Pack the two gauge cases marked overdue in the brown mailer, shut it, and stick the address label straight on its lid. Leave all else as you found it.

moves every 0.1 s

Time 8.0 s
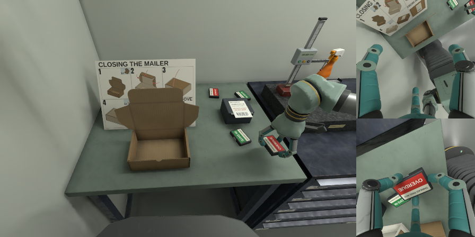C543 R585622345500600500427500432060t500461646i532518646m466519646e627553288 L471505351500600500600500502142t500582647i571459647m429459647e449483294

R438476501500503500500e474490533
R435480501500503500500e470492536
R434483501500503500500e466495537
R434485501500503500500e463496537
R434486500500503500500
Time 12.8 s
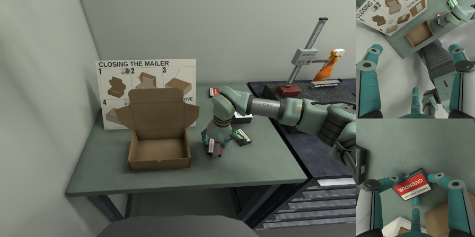C543 R536637353500600500405500470060t500462646i532518646m467520646e594567316 L471505351500600500600500502142t500582647i571459647m429459647e450483294

R499487498
R498475498
R492462497500498500500
R483457495500497500500
R470460492500495500500
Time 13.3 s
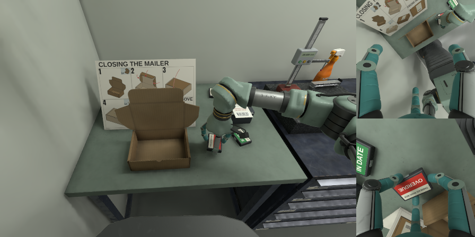C543 R533627352500600500405500469060t500462646i532519646m467520647e593561317 L471505351500600500600500502142t500582647i571459647m429459647e449483294

R459466490500493500500
R452471491500492500500
R449475492500491500500m512490496
R447479495500491500500
R446482497500492500500
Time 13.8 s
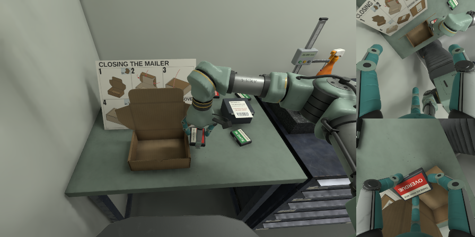C543 R514615350500600500409500458060t500462646i532519646m466519646e579554323 L471505351500600500600500502142t500582647i571459647m429459647e450483294

R446487499500492500500
R447490501500492500500
R452496503500492500500
R458499504501493501500
R470502503501495501500
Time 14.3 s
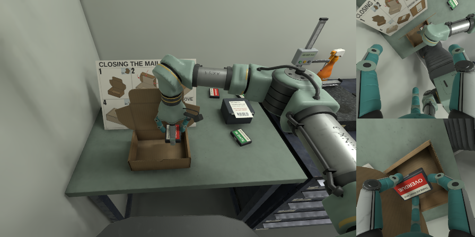C543 R494612351501600499415500448060t500462646i532519646m466519646e558551327 L471505351500600500600500502142t500582647i571459647m429459647e450483294

R480503502
R491503501
hold
R500499499
hold
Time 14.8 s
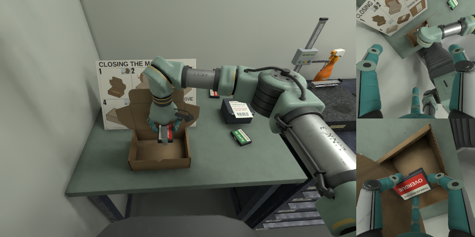C543 R487613352500600500416500445060t500462646i531519646m466519646e553552327 L471505351500600500600500502142t500582647i571459647m429459647e450483294

hold
Ri490493497m512490496
hold
R501498499
R502498499
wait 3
R501513498
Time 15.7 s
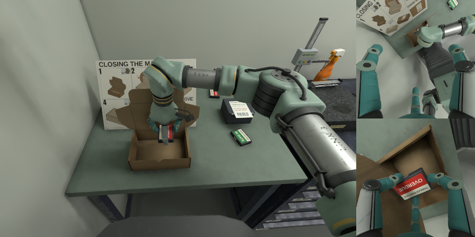C543 R487613352500600500416500445060t500461646i532518646m466519646e553552327 L471505351500600500600500502142t500582647i571459647m429459647e450483294

R501529498500499500500
R501541498
R501541499
R501535498
R501528498
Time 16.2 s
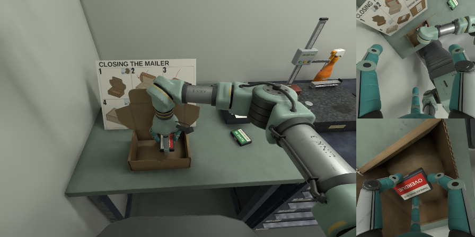C543 R488629352500600500417500445060t500461646i532518646m466519646e553562327 L471505351500600500600500502142t500582647i571459647m429459647e450483294

R501521498
R501517498t500508498i493495498m509492497
R500511499t500503499i498498499m503497499
R500505499t500499500i501500500m499500500
Rt500498500i502501500m498501500
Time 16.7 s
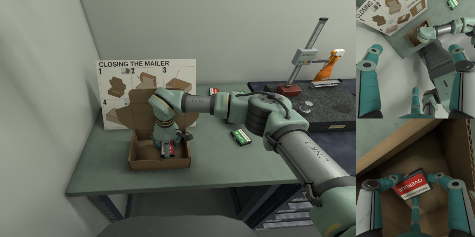C543 R488636352500600500417500445062t500460646i532518646m465519646e553567326 L471505351500600500600500502142t500582647i571459647m429459647e450483294

Rt500497500i503502500m497502500
Rt500496500i504502500m496502500
Ri503502500
Ri503502500m498501500
hold
Ri502502500
hold
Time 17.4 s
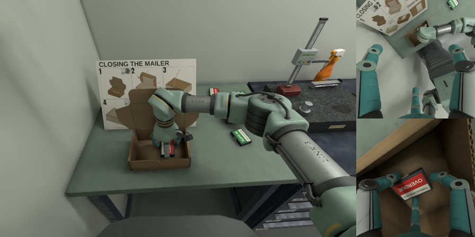C543 R488636352500600500417500445072t500456646i538522646m461522646e553567326 L471505351500600500600500502142t500582647i571459647m429459647e450483294

hold
R500481499
R501463499
R502448498
R506445497
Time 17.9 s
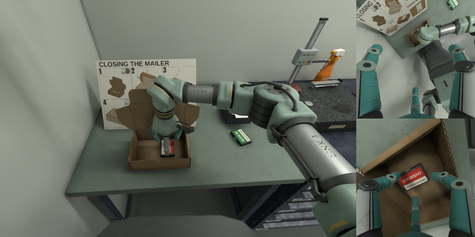C543 R488624352500600500417500445072t500456646i538522646m461522646e554561327 L471505351500600500600500502142t500582647i571459647m429459647e450483294

R514444495
R524444494
R533444495
R538446497
R541447501
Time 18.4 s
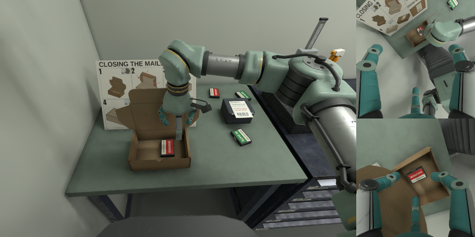C543 R498603350499600500417500445072t500456646i538522646m461522646e565544326 L471505351500600500600500502142t500582647i571459647m429459647e450483294

R542449503
R542449505
R541449505
R540448506
R538448505
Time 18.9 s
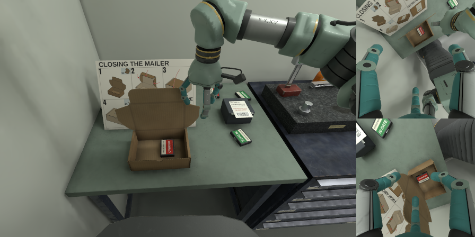C543 R518578353499600500417500445072t500456646i538522646m461522646e579529320 L471505351500600500600500502142t500582647i571459647m429459647e450483294

R534451504
R528456502
R520467501
R513477500
R507488500
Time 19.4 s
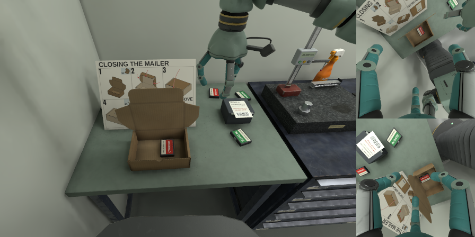C543 R528563355499600500417499445072t500456646i538522646m461522646e585518314 L471505351500600500600500502142t500582647i571459647m429459647e450483294

R502494499
hold
hold
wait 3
R498499499
hold
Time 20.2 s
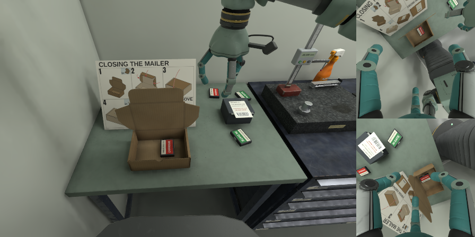C543 R529563355500600500417500445072t500456646i538522646m461522646e585517314 L471505351500600500600500502142t500582647i571459647m429459647e450483294

hold
hold
hold
B500497506
B500491516
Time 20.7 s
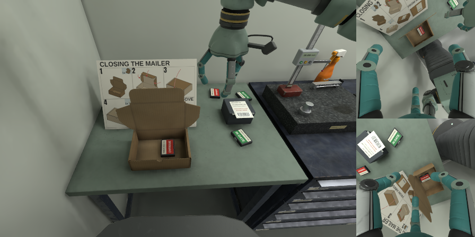C543 R529563355500600500417500445072t500456646i538522646m461522646e585517313 L471505351500600500600500502142t500582647i571459647m429459647e450483294

B500484527
R502499498 B500479537
B501473547
B502468557
B502464564
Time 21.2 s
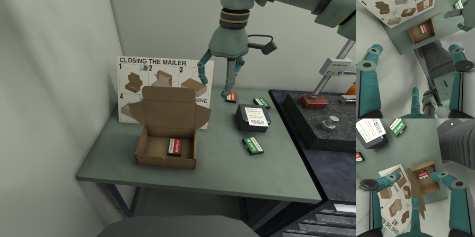C543 R529562355500600500417500445072t500456646i538522646m461522646e585517312 L471505351500600500600500502142t500582647i571459647m429459647e450483296

B502461570
B502458574
B503457578
B503456579
B503456578
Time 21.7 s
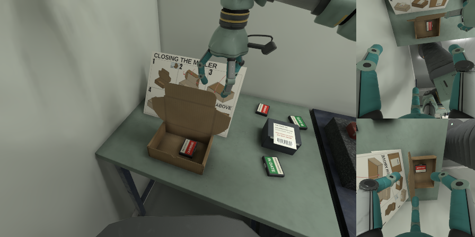C543 R528563355500600500417500445072t500456646i538522646m461522646e585517314 L471505351500600500600500502142t500582647i571459647m429459647e450483294

B502457576
B502460572
B502463567
B502466560
B501471553
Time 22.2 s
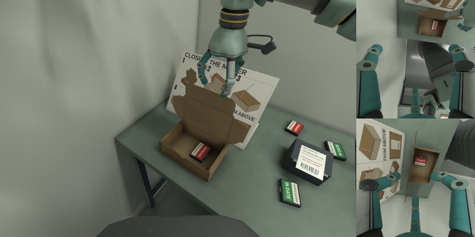C543 R528563355500600500417500445072t500456646i538522646m461522646e584517314 L471505351500600500600500502142t500582647i571459647m429459647e449483294

B501476543
B501482533
B500488522
B500494510
hold
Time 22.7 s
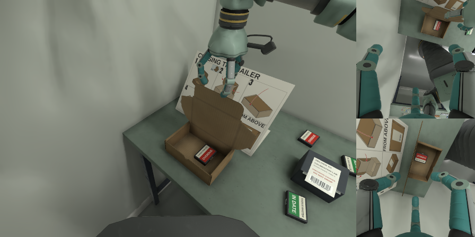C543 R528563354500600500417500445072t500456646i538522646m461522646e584517314 L471505351500600500600500502142t500582647i571459647m429459647e449483294

hold
hold
hold
hold
R508501498500502500500t500495500i504502500m496503500
